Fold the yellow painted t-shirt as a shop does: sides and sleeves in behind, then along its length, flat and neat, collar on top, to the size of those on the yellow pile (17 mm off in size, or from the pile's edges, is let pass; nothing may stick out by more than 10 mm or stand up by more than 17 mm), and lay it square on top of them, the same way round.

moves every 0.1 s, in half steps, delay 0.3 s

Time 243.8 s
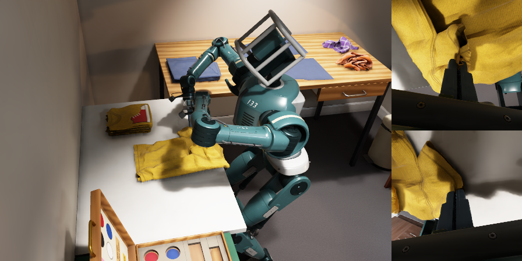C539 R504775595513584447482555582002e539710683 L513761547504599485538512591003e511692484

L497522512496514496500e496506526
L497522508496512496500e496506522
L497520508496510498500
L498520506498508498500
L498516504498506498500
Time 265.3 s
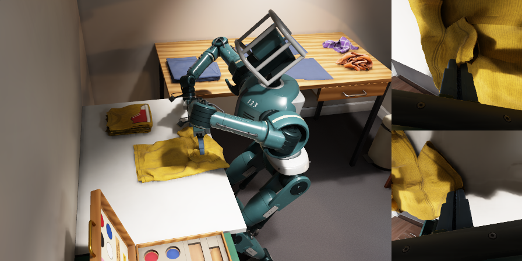C539 R504775595513584447482555582002e539710683 L515771541515580442513557581003e511694508

L499500520512500503523
L498502522516500503500
L498500524518500505507
L498500524518500505500
L498500524518500505500
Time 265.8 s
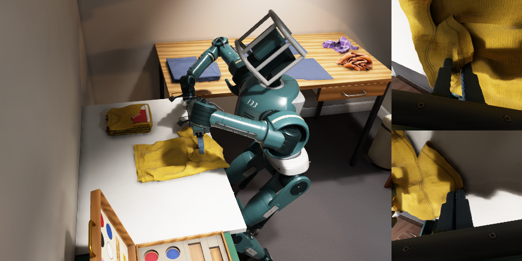C539 R504775595513584447482555582002e539710683 L514772546514583446512552584024e511693508

L498502526520500505500
L500502528522500506500
L498500528522500506500
L498500528522500504503
L498498530524500506500e499496482
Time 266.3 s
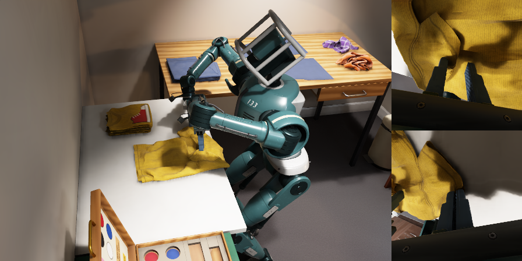C539 R504775595513584447482555582002e539710683 L514772552510592462510538592027e510693505

L498494530524500506504e501492484
L497488520518500505500
L495484508514500503500
L494476500510500501500
L492468497508500501503
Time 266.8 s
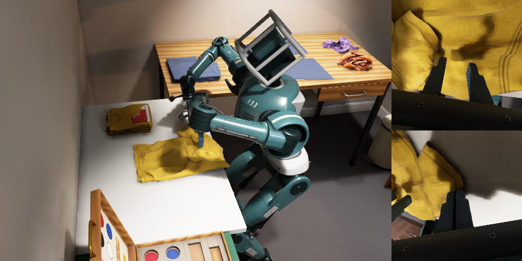C539 R504776595513584447482555582002e539710683 L513771560505598481509518598031e510691500

L490464497506500502500
L488466497504500502500
L488472495504500500500
L489478491504500500504
L489480485504498500500
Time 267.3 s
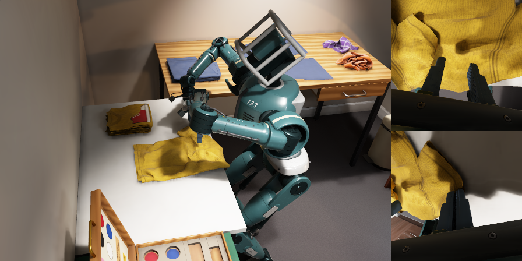C539 R504775595513584447482555582002e539710683 L511763560503599489508511599034e511688494

L489482483504498500500
L489484479504496502500
L490486477504496502504e508486470
L492488477504496500500
L492490477
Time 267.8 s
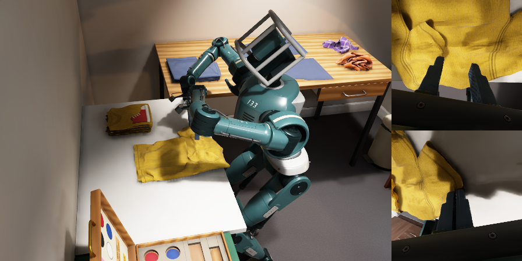C539 R504775595513584447482555582002e539710683 L508757557502600493507507599038e512686487

L492492477502496500500
L491494479
L495496488502498500500
hold
hold
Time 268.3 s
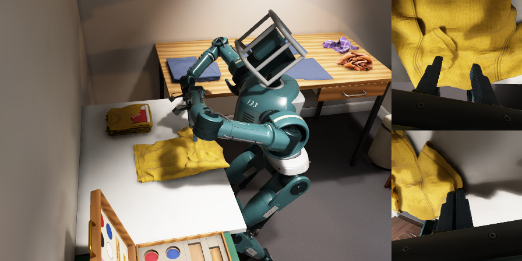C539 R504775595513584447482555582002e539710683 L506754550501600496504504600042e514685480

hold
R500492498504498500500 L497498490500500502500
R500484496510498501500 L494496477500498502500
R503478492512498501500 L490494467502496502500
R503478492512498501500 L487492463502494500500
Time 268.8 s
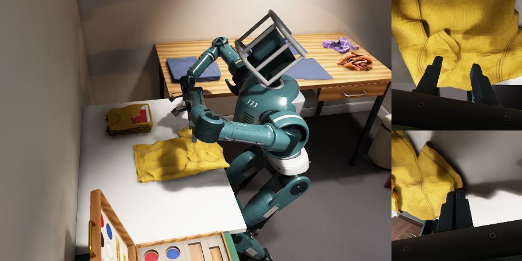C539 R504775595514584447482555582002e538710683 L506754549501600497503503600042e515685478

R503476490512498501500 L483490457502494500500
R503474488514498499500 L481490451502494500500e519496457
R503472486516498499500 L478490446502494500500e523494454
R505472484518498499500 L476490444502494500500
R505470480518498499500 L472490442500492500500
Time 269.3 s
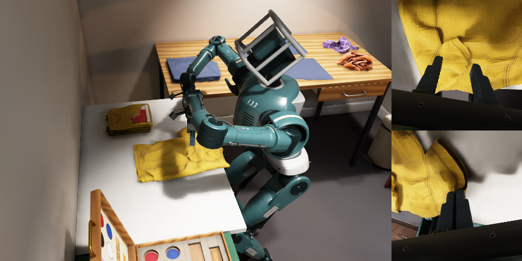C539 R504769593514589457479545587002e532707681 L502752540500600498499502600042e518684468

R506470478520498499500 L468492440500492500500
R508468474522496500500 L464494439500492500500
R510468471522496500500 L464498439500492500500
R508470467522498500500 L462500441500492502500
R508472465522498502500 L458500443500490502500e518504473
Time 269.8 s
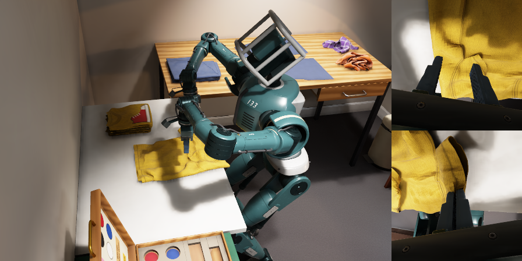C539 R506762588515596474478529593002e518698672 L495749524500600500492500600042e525685456

R510478465524498502500 L458500445500492500500e513502481
R511480463524498504500 L456500445500492500500
R511484459524500504500 L457500449500492500500
R513486457522500506500 L457500453498492500500
R513488455522500508500 L459500457498494500500
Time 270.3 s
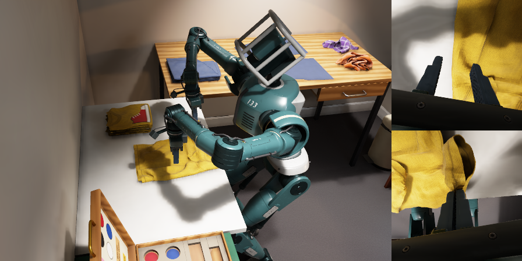C539 R508754578513599498475505597002e502684653 L482749507500600500484500599042e529687449

R513488453524500508500 L461500461500494500500
R515490451524500508500 L464500465
R515496453522500508500 L468500472500496502500
R513500455520500507500 L473500478500496502500e496498506
R513504455520500505500 L479500484
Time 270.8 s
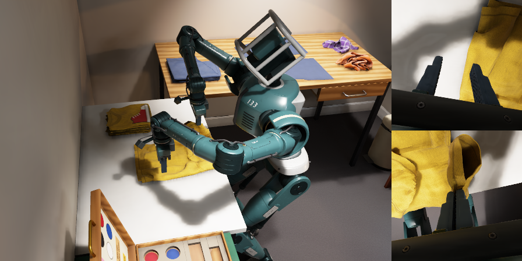C539 R511750567507598518475484596002e493674625 L473749497500600500478500598042e529690448

R513510453520500507500e505492400 L489500491500498500500
R513516455518498507500e511496403
R513520457517498509500
R511522459515498509500 L500500500
R511522463514498507500
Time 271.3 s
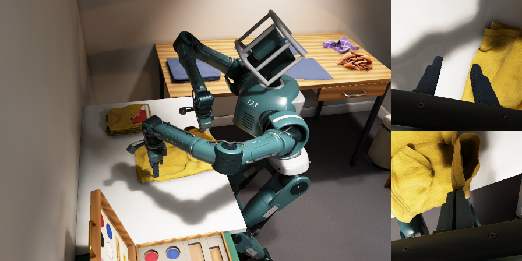C539 R514751555500593536477465591002e494671599 L467749492500600500476500597042e528690449

R510522467514498507500
R508522468512498507500
R506522470512498505500
R506524474510500505500
R506526478510498505500e519518451
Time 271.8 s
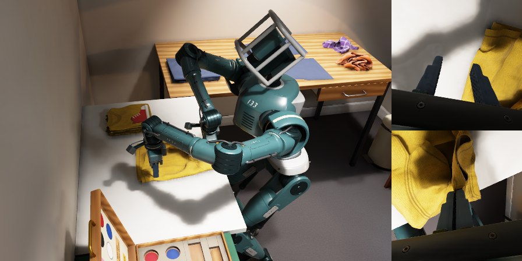C539 R517757545493587549478451584002e497676579 L467749492500600500476500597042e528690449

R505528480508498505500
R505528480508498505500
R505526482506498504500
R503522486506498504500e506528476
R503520488e499532484
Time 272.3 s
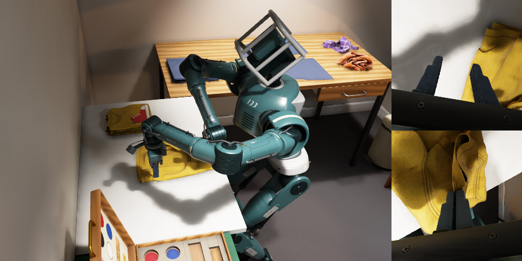C539 R519764538488582556479442579002e502681567 L467749492500600500476500597042e528690449

R503518490504500502500e499528488
R500510494e501516492
Re500508496
hold
hold
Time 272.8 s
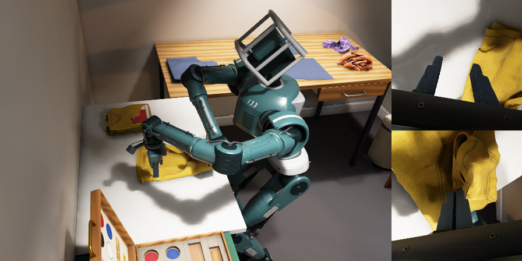C539 R520769535485579560480438576002e503688562 L467749492500600500476500597042e528690449

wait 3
R502502498498500500500
R502506496496500500500
R502508494494500500500
R503508492494500500500e492512505
R503506492494500498500e487522507
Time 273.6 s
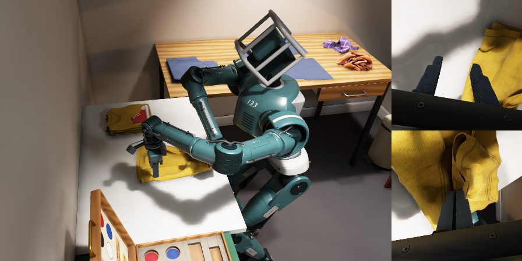C539 R520770534485579559480439577002e502689562 L467749492500600500476500597042e528690449

R503506492494502498517e487520509
R503504488490500497500e489510511
R505502482482500497519
R508502478478500494500
R508500474476500494500
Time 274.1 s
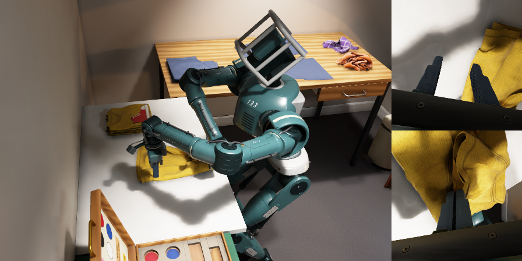C539 R520771532487583554480444580009e500692564 L467749492500600500476500597042e528690449

R508500472476500494500
R508498470474500492500
R510498469472500492500
R508496468472500494504
R506490476478500494500e491492519
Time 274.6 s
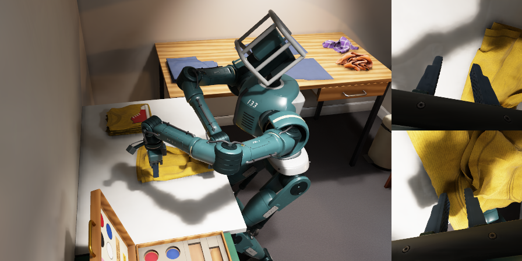C539 R522772526491593536477463590023e496692569 L467749492500600500476500597042e528690449

R501482484484500495500
R497468488488500497500
R493458491490500497503
R488458495492500497500
R484468499494500500500
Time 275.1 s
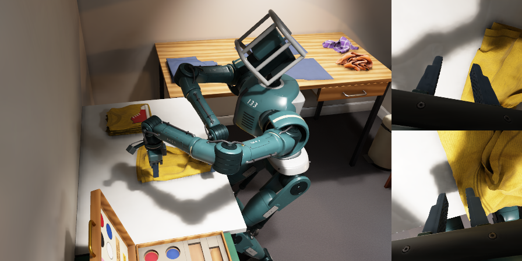C539 R524768519496599516476483596027e494690574 L467749492500600500476500597042e528690449

R478472504496500500500
R473474510496500500500
R467476518
R462478523498502500503e491484541
R458478527498502500500
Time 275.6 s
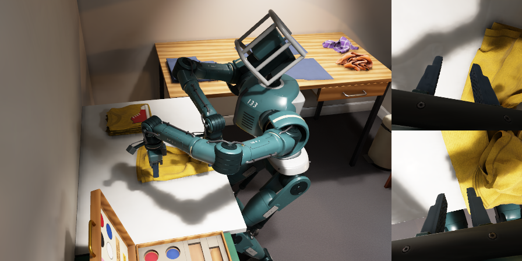C539 R520759519497599511476489596030e492687581 L467749492500600500476500597042e528690449

R456480529498502500500
R454482531498502500500
R452486533498502500500
R454490533498502500500
R456494531498502500500
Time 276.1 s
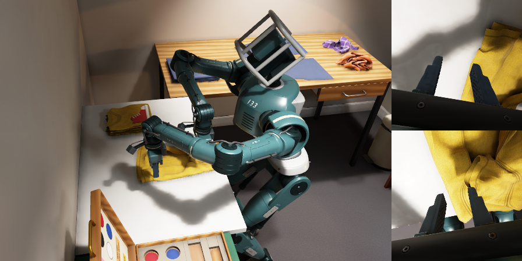C539 R509754526498600509477491597033e489684593 L467749492500600500476500597042e528690449

R456496531498502500500
R456498529498504500500e497500540
R458500529496504500500e497502540
R458500529496504500500e499500540
R458502529498504500500e499504538
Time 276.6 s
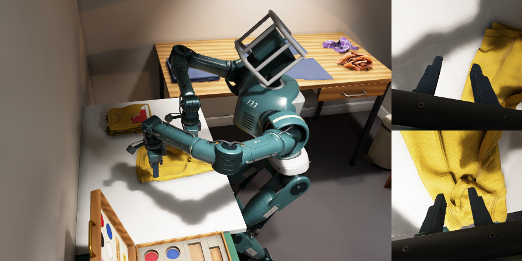C539 R497752534499600506479494598033e487685606 L467749492500600500476500597042e528690449

R456502531498504500500
R458502533498506500500
R458502533498506500500
R458502531498506500500
R458502529498506500500
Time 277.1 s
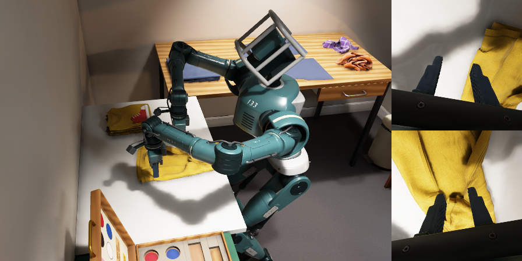C539 R485752543499600503483497598033e487687616 L467749492500600500476500597042e528690449

R460502527498506500500
R460502527498506500503
R460504525498506500500
R462504523498506500500e503502516
R464504522498506502500
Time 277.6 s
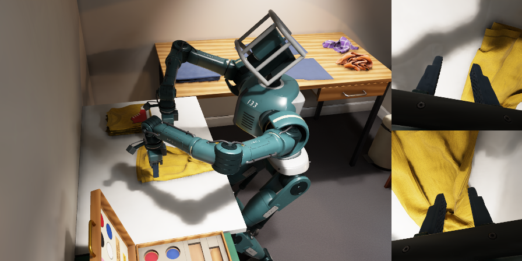C539 R475753550500600501489499599033e487690624 L467749492500600500476500597042e528690449

R465502518498506502500
R467506516500506500500
R467506514500506500500
R469506512500504500500
R471510510500504500500
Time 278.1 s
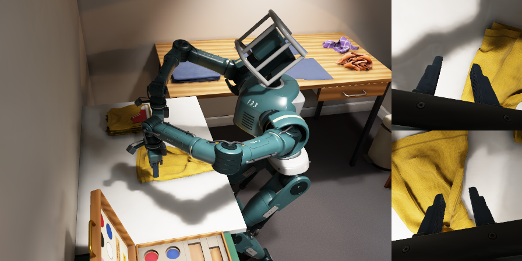C539 R465754556500600499494501600036e488691628 L467749492500600500476500597042e528690449

R472516506500506500500
R474520504500506500500
R474522504500504500500
R476522504500504500500
R478522504500506500500
